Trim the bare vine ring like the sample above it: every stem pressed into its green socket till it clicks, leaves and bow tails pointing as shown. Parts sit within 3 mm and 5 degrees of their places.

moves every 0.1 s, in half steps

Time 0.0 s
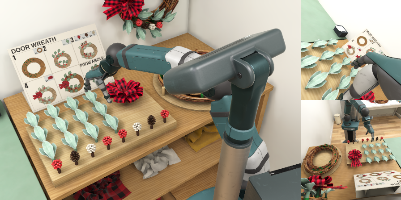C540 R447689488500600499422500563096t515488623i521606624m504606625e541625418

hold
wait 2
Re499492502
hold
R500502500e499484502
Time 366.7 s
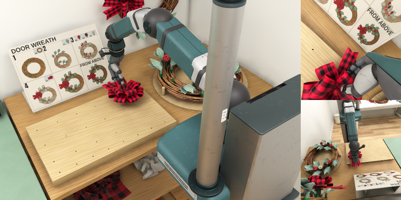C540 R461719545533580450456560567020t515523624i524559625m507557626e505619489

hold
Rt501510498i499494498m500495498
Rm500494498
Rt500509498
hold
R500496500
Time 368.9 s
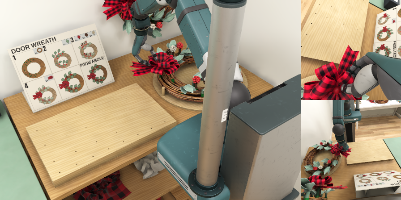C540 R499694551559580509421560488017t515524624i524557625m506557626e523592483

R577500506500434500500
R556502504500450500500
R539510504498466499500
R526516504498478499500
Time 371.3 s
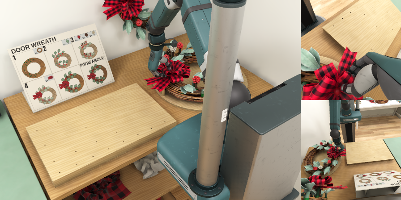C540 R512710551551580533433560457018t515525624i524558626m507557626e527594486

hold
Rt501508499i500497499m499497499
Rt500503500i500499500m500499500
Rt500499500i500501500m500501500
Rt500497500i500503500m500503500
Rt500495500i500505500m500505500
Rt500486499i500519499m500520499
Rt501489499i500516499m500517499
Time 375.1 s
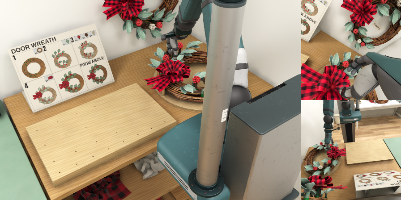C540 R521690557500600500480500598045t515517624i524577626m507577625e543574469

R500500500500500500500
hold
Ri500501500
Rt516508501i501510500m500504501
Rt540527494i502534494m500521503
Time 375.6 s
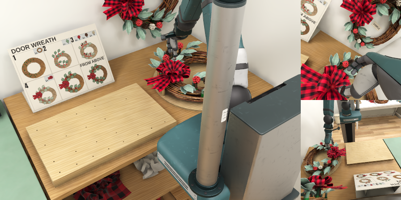C540 R521690557500600500480500598046t518518625i524579626m507578625e543574469

Rt552548478i502553483m499545498
Rt538564461i502550476m498560485
Rt503565454i501534477m498549480
Ri500516485
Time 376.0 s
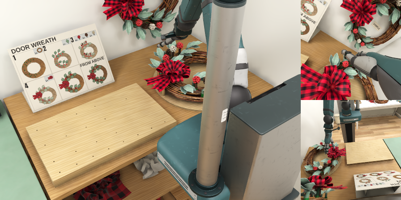C540 R521690557500600500480500598035t568591584i527639602m505643612e543574469

Rt489519486i500504496m499511491
Rt495502500i497493508m499499500
Rt497485510i491462526m499458517
Rt488471513i490430528m500412503
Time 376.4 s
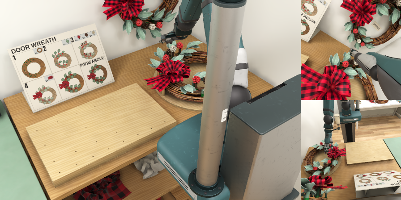C540 R521690557500600500480500598014t556594584i521621617m504624622e543574469

Rt476459507i494423517m502406467
Rt469457495i499442502m502440452
Rt476471493m502479463
Rt487483495i500495499
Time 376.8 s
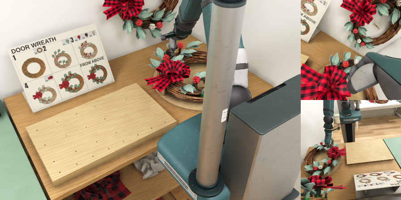C540 R521690557500600500480500598000t529551584i517552626m506545580e543574469

Rt494494498i500497499m500499495
R502504501t498498498
R502522501t497498498i500496499
R500540500
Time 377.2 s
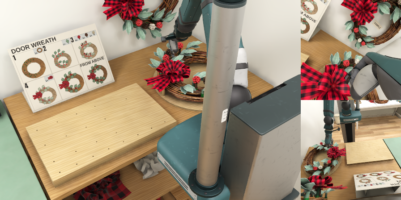C540 R521693557500600500480500598000t522545580i517549625m506544575e542575471

R500552500
R500558500
R500550500
R500538500
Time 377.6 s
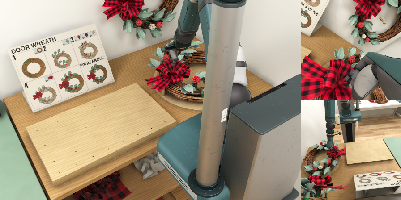C540 R521704558500600500480500598000t521544580i517548625m506544575e541580478

R500528500
R501524498
R501522498
R501522498
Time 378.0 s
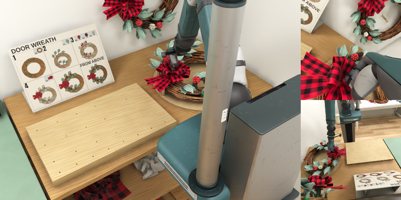C540 R521709558500600500480500598000t521544580i517547624m506544575e540583481

R502520497
R502526494
R502526494
hold
Ri499503501
Ri499504501
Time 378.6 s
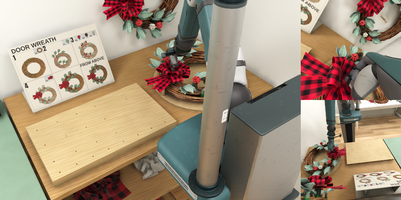C540 R521709558500600502481498598000t521544580i518546624m506544575e540584482

hold
R500510493
R502494494
R501478496
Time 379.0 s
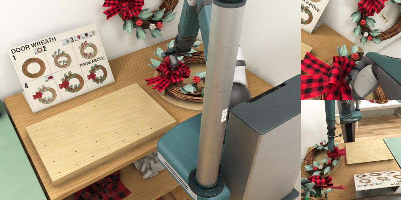C540 R522708557500600500481500598000t521544580i517547624m506544575e540583481

R500460497i499504501
R497444493i500502501
R493432485500498500500
R482428460501492498500i500501500
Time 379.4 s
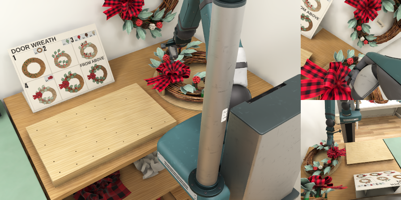C540 R520696554500600500479500598000t521544580i517549625m506544575e542577473

R468432432500486497500
R457452410500482497500
R449472396500480497500i500499500
R449484394498480499500i500498499
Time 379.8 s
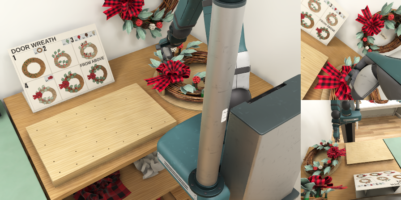C540 R511686534502600501466499594000t521544580i517548625m506544575e542567456

R452488403498480499500i500499500
R461490425497484500500i500501500
R472494447497490500500i500501500
R481498472
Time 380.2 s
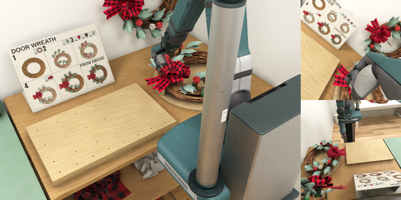C540 R505684520502600501456500590000t521544580i518546624m506544575e542563445

R490500490499498502500
hold
hold
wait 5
Rt500501502i499505501
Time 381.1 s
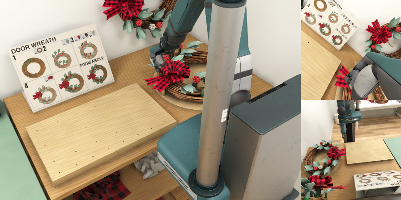C540 R504684520502600501456500590000t521544580i518545624m506544575e542563445

Rt499499517i498519505m500501511
Rt497482538i497539505m499510532
Rt494454541i501549501m498539547
Rt496449527i502541497m498559538
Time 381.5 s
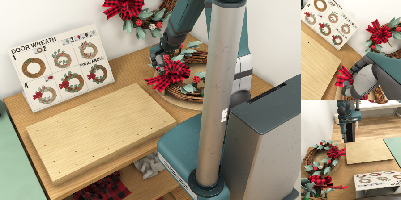C540 R504684520502600501456500590042t517518622i516586629m504564616e542563445

Rt498461508i503525496m499552519
Rt500481498i504515496m500528503
Rt500492498m500511499
hold
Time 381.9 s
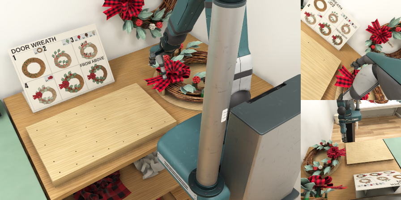C540 R504684520502600501456500590096t516490623i520601626m504604626e542563445

hold
hold
hold
hold
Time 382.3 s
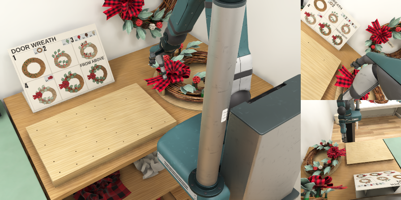C540 R504684520502600501456500590096t516487623i521601626m504607625e542563445

hold
hold
hold
hold
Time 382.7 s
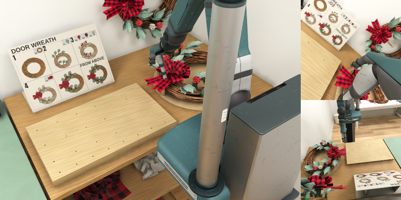C540 R504684520502600501456500590096t516487623i521601626m504607625e542563445

done
